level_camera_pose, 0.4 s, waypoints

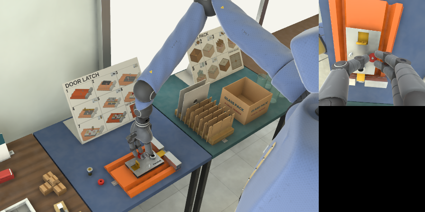R 3 1221 1138, 0 100 1, -67 -1 74, 12, tips 0 -18 176, 15 17 178, -15 16 178. Base. Camera 1283, 4 64 77, 100 -7 0
R501805535500600501433499574012t500500500i500500500m500500500 B500500500

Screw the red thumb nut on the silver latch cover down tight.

R500806535500600501476499597013m500501500
